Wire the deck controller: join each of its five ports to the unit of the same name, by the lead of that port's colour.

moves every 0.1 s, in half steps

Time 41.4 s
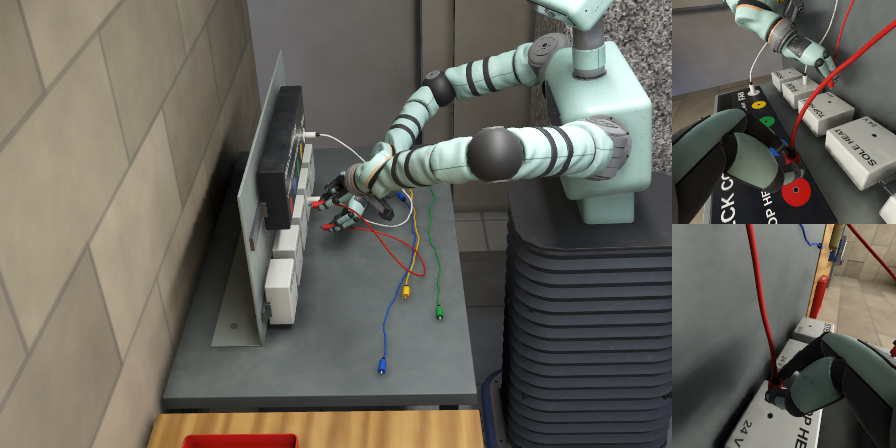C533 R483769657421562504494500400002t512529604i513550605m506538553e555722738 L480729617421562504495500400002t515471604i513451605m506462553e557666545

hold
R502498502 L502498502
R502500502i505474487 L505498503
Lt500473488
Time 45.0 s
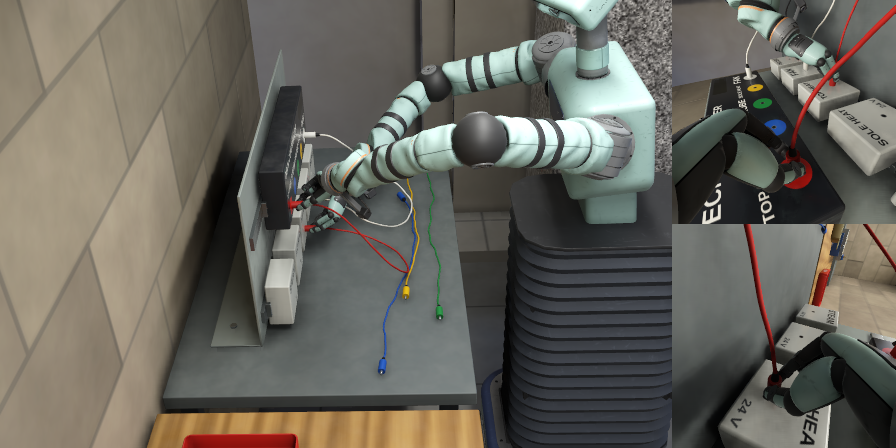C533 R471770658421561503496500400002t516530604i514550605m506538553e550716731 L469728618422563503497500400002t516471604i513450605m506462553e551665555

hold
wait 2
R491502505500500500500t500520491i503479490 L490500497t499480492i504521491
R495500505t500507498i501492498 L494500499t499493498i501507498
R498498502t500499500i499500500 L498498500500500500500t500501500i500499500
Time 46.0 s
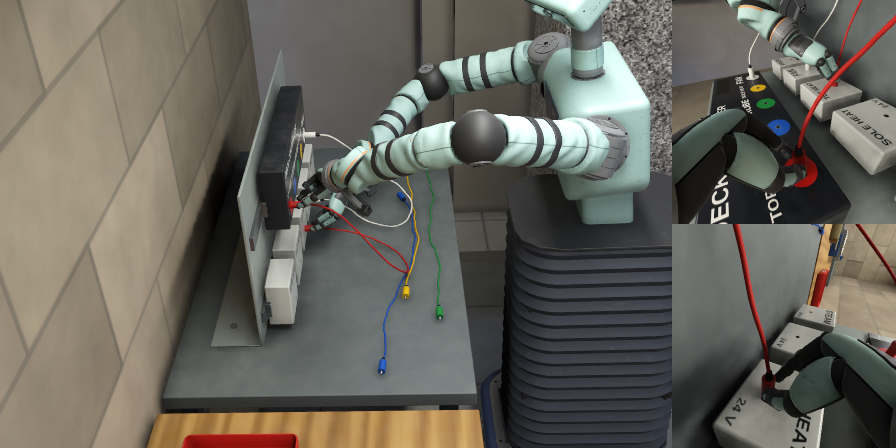C533 R472768658421561503496500400005t516527604i514553606m506538553e550715734 L469727618422563503496500400006t516473604i513448605m506462553e553662553

R545462502498502502500t498494500i499505500m500499505 L544472500t498506500i500495500m500500502
R549464505498506502500m500500505 L548480499500496500500t498505500i500496500m500502506
R554468509500508500500t498497501m500500505 L552490497500492500500t498502500i500497500m500501507
R566466511500512498500m500500505 L566498497500488500500t498501500m500501506
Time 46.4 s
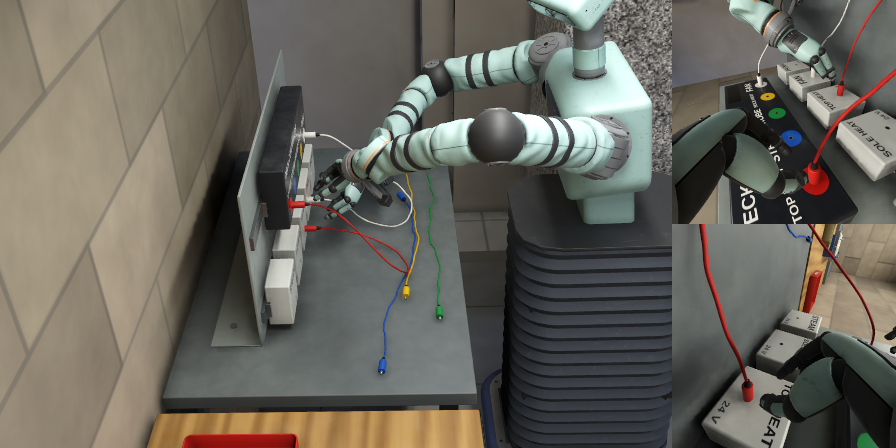C533 R483759659421561506492499400013t514521604i513558606m506537558e554716742 L480722617422562500500501400013t514479604i513443605m506464558e559660547

R581460513500514500500t499499500m500500502e523508535 L582504497500486498500m499500505
R591458518500518500500m500500502e523508535 L592506495500484500500
R593460528500520500500m500500501 L592508495500482500500e522514473
R583468545500526500500 L580516497500476500500
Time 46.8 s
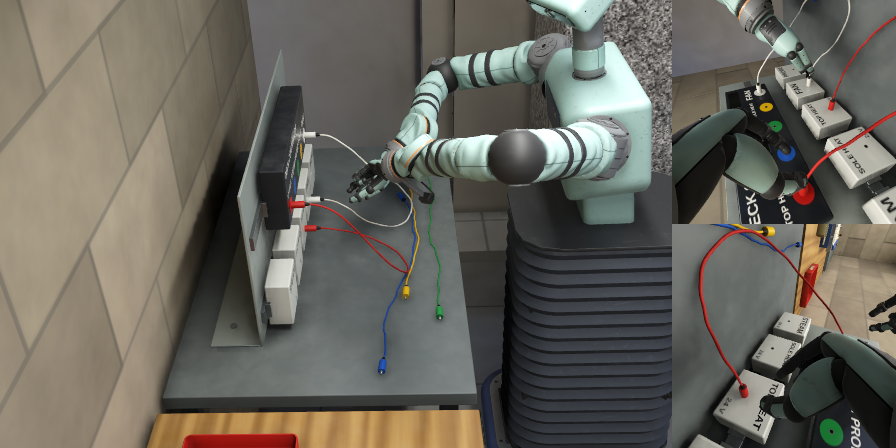C533 R502751663422561516480499402014t513520604i513558606m506537561e560719750 L499724616422562490513501401015t513480604i513441605m505464562e566664538

R571476563500532500500m500500501 L568522497500470498500m500499500
R557486577500536498500m500500501 L554526497498468498500
R544492587500538498500 L540526497498466500500
R535496590502538500500 L526528496500466500500
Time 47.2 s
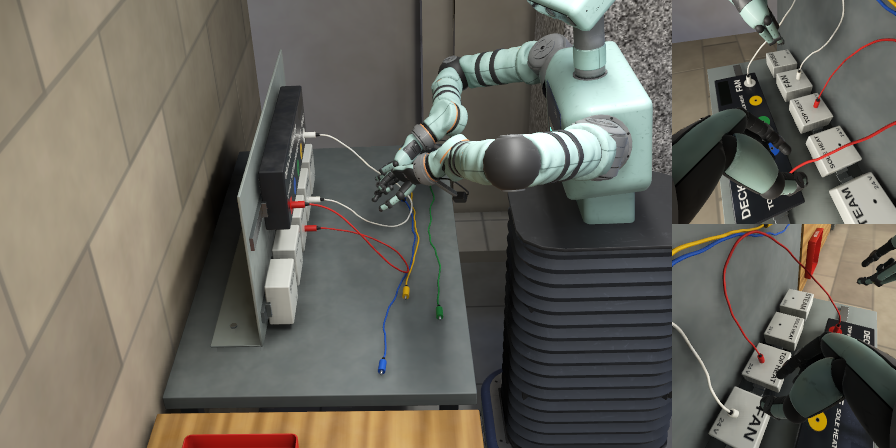C533 R515748680429562534456498410014t513520604i513558606m506537562e568721758 L511730614427563472536500407015t513480604i513441605m505463562e562668539

R531500593502538500500e542498539 L518528498500466500500
R525502593502538500500e542492541 L516528496498464500500
R519504596500538500500 L518528496498464500500
R517506597500538500500 L519526493498466500500
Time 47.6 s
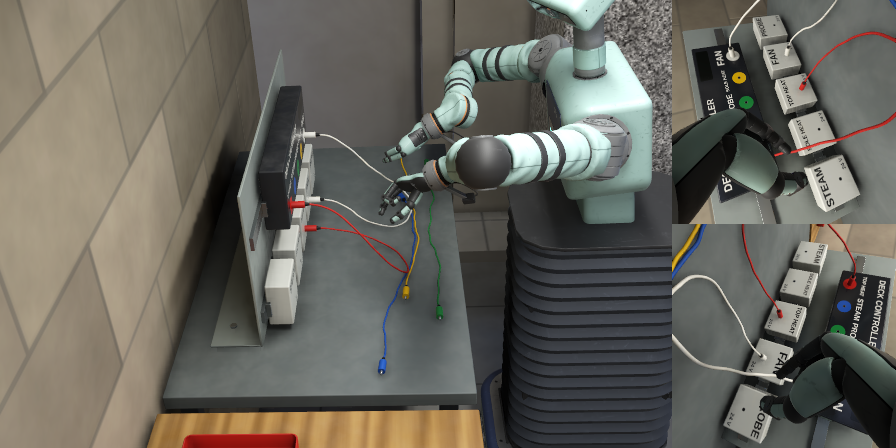C533 R521748701441561552433499426014t513520604i513558606m506537562e579720767 L515737613437563454559500419015t513480604i513441605m505463562e552672549

R515506595502538498500 L519524491498466502500
R515508597502538498500 L517526492498466502500e463518556
R513508597500538500500 L513528492500464500500
R513508595500538500500e540474527 L509528493500464500500
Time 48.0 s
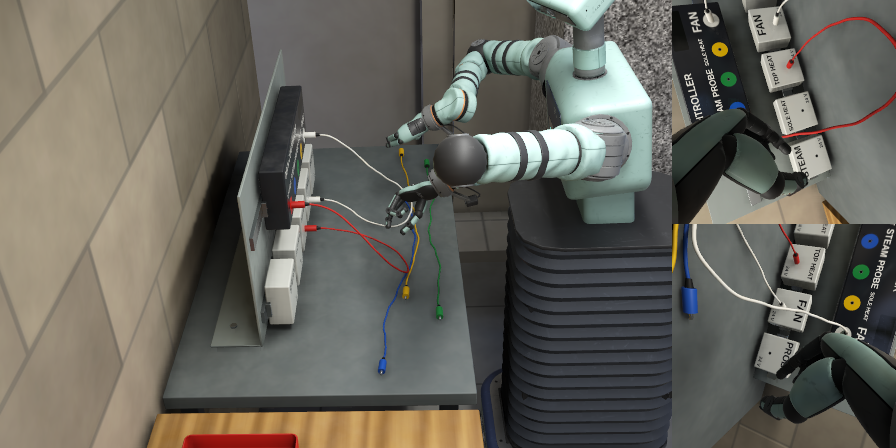C533 R524750723458562566415499447014t513520604i513558606m506537562e589717774 L519743610451562439578500437015t513480604i513441605m505463562e544676560

R513510593502536500500e536472523 L509530493500466500500
R513512591502536500500 L509532495500466500500
R512514589500538500500 L509534493498466500500
R512518585500538500500 L509536493500466502500
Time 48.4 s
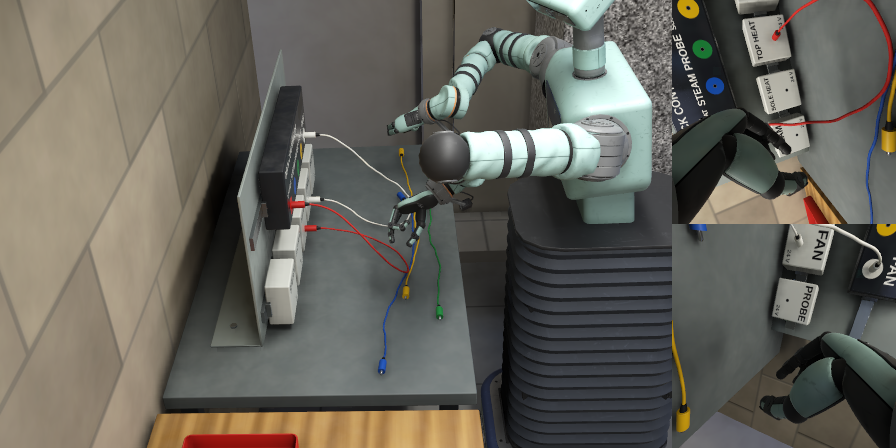C533 R527753743478562575404499473014t513520604i513558606m506537562e597711779 L521751609468562428591500460015t513480604i513441605m505463562e539680571

R511524581500536500500 L507540493500466502500
R507536568500534500500 L503546494500468500500
R503546552502530498500e495526493 L501550496500470500500
R501538534502522498500e491524491 L499540496500478500500
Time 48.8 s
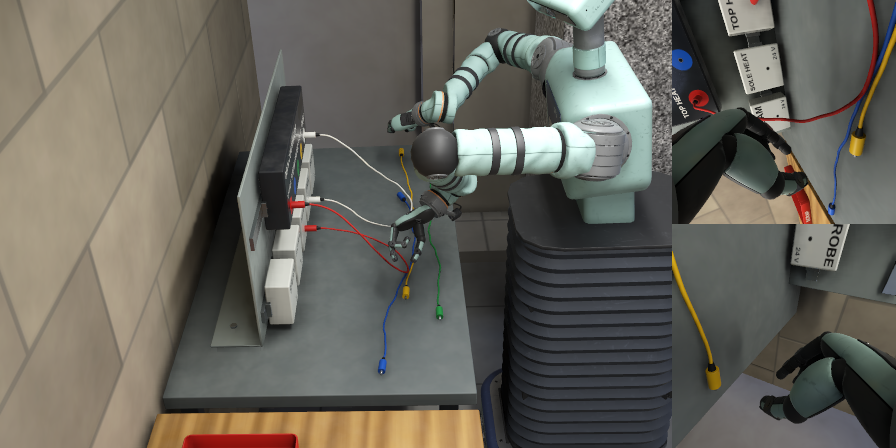C533 R529762759498562578400500498014t513520604i513558606m506537562e600713779 L522761608486561422599500483015t513480604i513441605m505463562e536685583

R501524520500516500500 L499526496502486500500
R501510508 L504512497
L506502497500498500500
hold
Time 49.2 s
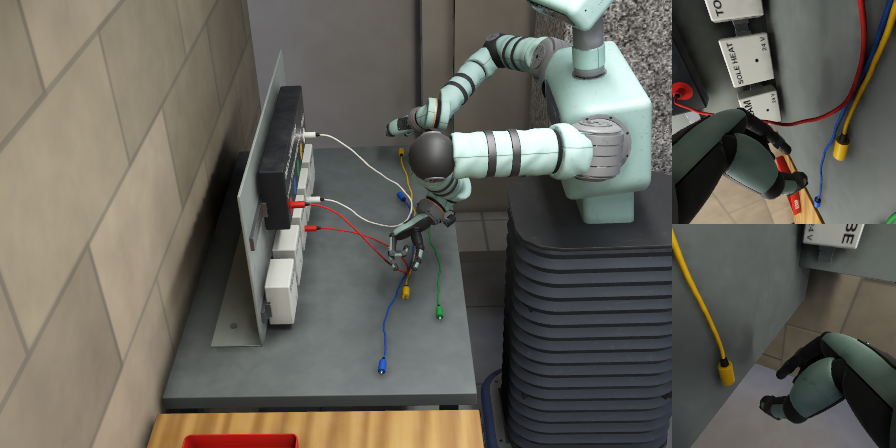C533 R529766762504562578400500505014t513520604i513558606m506537562e600716779 L522765607492561421599500490015t513480604i513441605m505463562e536688585

hold
hold
hold
R501496496
R501494494 L501496496
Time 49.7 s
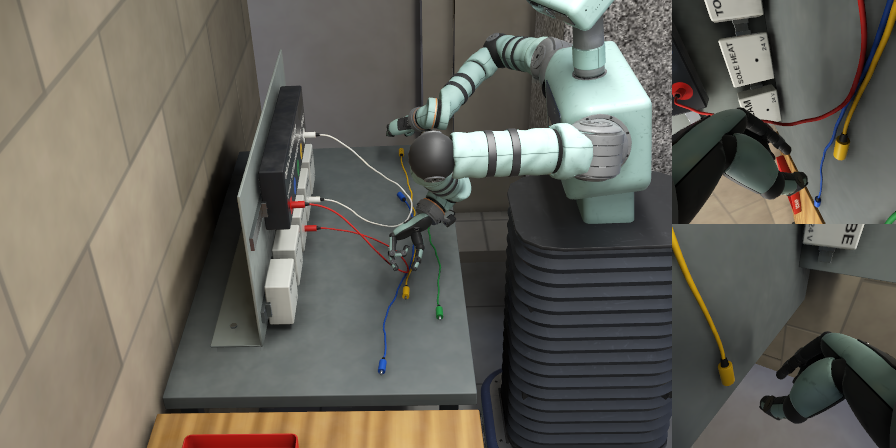C533 R529766762504562578400500505014t513520604i513558606m506537562e600716779 L522765607492561421599500490015t513480604i513441605m505463562e536688585

hold
hold
hold
R504512499 L502512498t500498500i500502500
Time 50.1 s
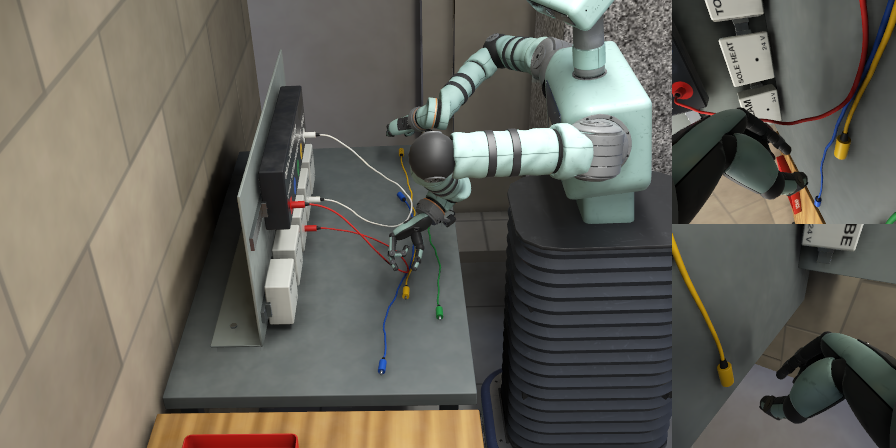C533 R529766762504562578400500505014t513520604i513558606m506537562e599716779 L522765607492561421599500490015t513480604i513441605m505463562e536688585

R504526499502500500500 L501530496502502500500t501489498i501510498m500500499
R504538499 L503542495502504500500t500497500i500502500m500500501e501550490
R504544499502502500500 L505546495500504500500t501488497i501511497m500500499
R504538499 L503540495t499505501i499496501m500500501
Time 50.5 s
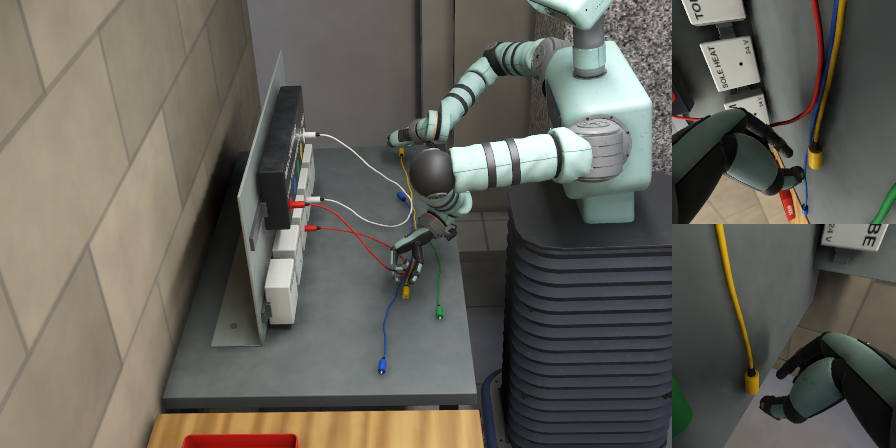C533 R530775762505561579400500506014t513520604i513558606m506537562e599721777 L522775606490561422599500488003t513472603i514449604m505463562e536696584

R504530499 L504530497
R504522499 L504524497
R502518498 L502520498
R502510498 L502510498t500501500
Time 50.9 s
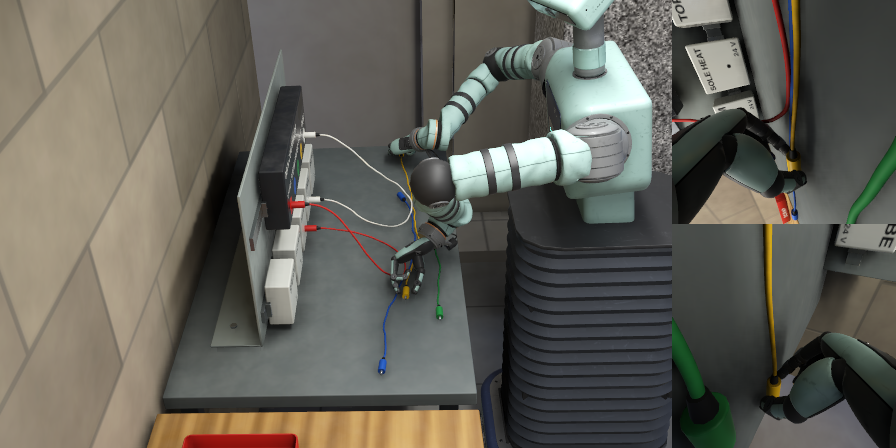C533 R530780762505561579400500506014t513520604i513558606m506537562e599724776 L522780606490561422599500488012t512478604i513444605m505463563e536702585

hold
hold
hold
Rt500505500i500494500 L502500500t500495500i500505500
R499494496t500510500 L502500502
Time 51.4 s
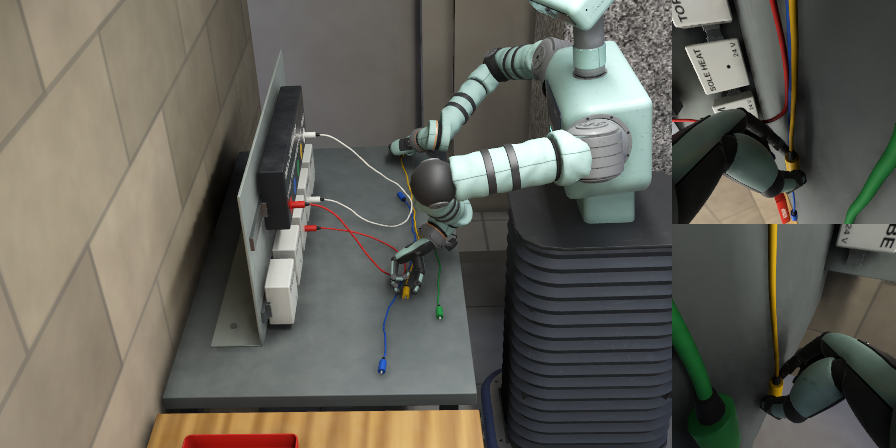C533 R530781762505561579400500506011t513522604i513556606m506537562e600725776 L522781606490561422599500488010t512476604i512444606m505463563e536702585

hold
Rt499504500i500494500 Lt500496500i501507499
Rt500499500i500498500 Lt500496500i501507499
Rt501509497i502488496m500500499
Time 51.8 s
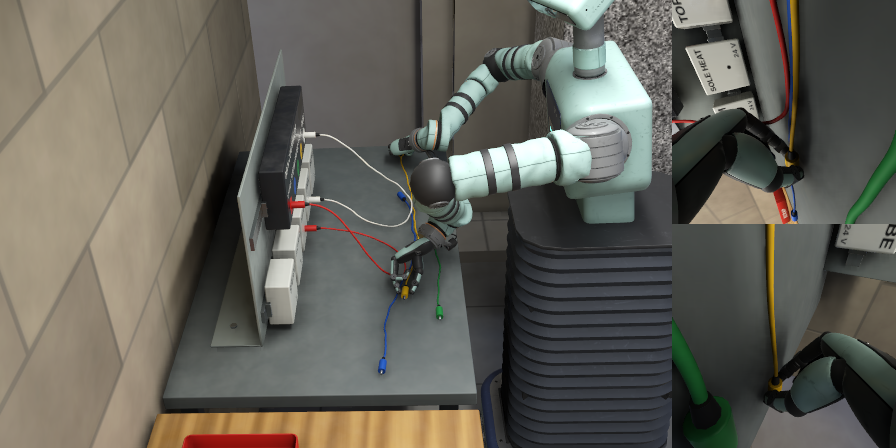C533 R530780762505561579400500506005t513526605i513552606m506537562e599725775 L522781607490561422599500488005t512472605i513447606m505463563e536702585

Rt503521492i504479491m500500497 Lt500495499i501508498
Rt503529487i505473486 Lt502484494i504520493m500500497
Rm500500497 Lt504474488i506529487
R503494495t503528486i505474486m500500497 L503498495t504472487i506530485
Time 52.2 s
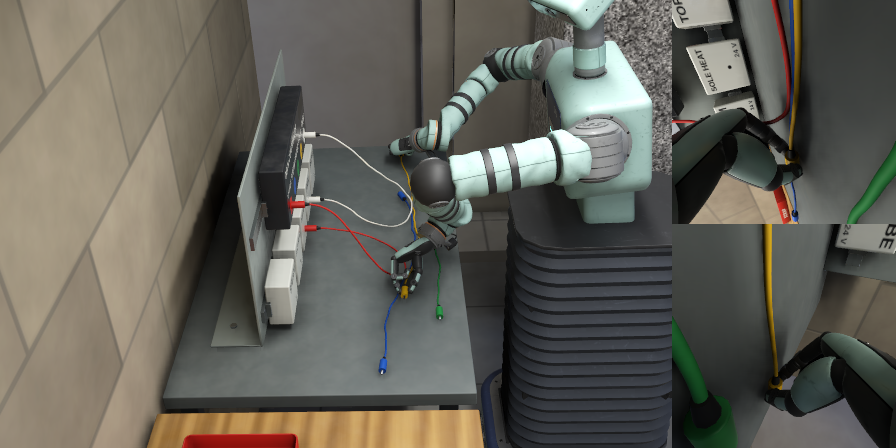C533 R530780762505561579400500506002t512529604i514550605m506537559e599725775 L522780607490561422599501488001t513469604i513448606m505463560e536702585

R506486485t504528487 L507490489t503474487m500500497
R508474473i505473486m500500497 L509476479i506529485
R515462460500498500500e492504497 L514462468502502500500i506528486m500500497
R519454451500494500500t504526487i505474486m500500498e494504497 L521454463500506500500t503475488
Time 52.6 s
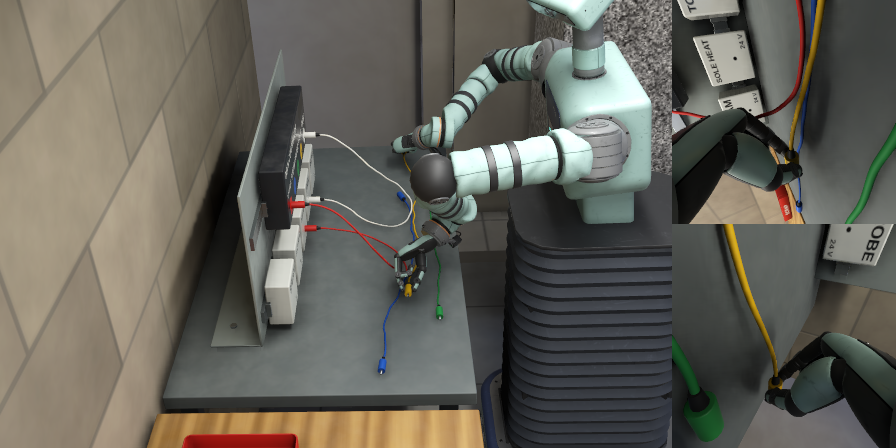C533 R532775755504562579400500505002t512529604i513550605m506537556e599725775 L524775602489562422599500486001t512470604i513449606m505463557e536697581

R524450456502484500500t504526488i505475487m500500498e503488506 L526452470500514500500t503476489i505526487m500500497
R530452468500474502500e515462518 L530452484500524500500t503477490i505525488
R531458479500468500500t504525489i505475488m500500498e524442525 L531458494498530500500t503478491i505524489m500500498
R529466488500466500500i505476488m500501498e528432526 L528464500498532500500t502479491m500500498
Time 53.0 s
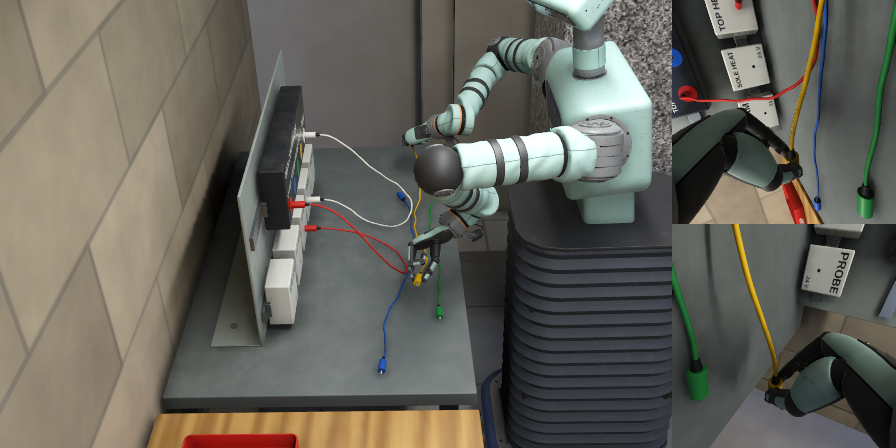C533 R537765749487561578401500484002t513529604i513550605m506537554e602718779 L530765599474562426594500467002t512470604i513449606m505463555e537689574

R517474494500466500500e527430522 L523470507500534500500t503479491i505523490
R505480491500464500500t504524489e520436513 L516478510500534500500t502480491i504522490m500499498
R485478476500464500500 L496484515500534500500
R470478458500464500500 L481492521500534500500
